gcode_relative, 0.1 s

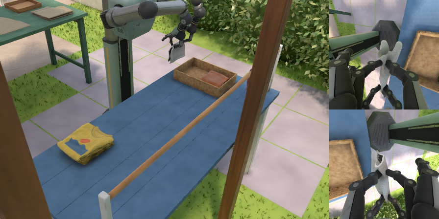R 353 50 989, -41 10 -91, -91 -1 41, 5, tips 0 -13 144, 23 78 145, 0 10 145, -23 87 141. L 354 157 989, -42 -10 -90, 91 -2 -42, 3, tips 0 11 144, 23 -78 145, 0 -10 146, -23 -78 145. Base. Camera 1421 -1524 1908, -46 65 -61, 80 60 3

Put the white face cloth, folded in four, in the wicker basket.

T1 G91 G1 X-0.8 Y0.3 Z-3.2 A0.0 B0.2 C0.0 S0.0
T2 G91 G1 X-0.8 Y0.1 Z-3.0 A0.0 B0.0 C0.0 S0.0
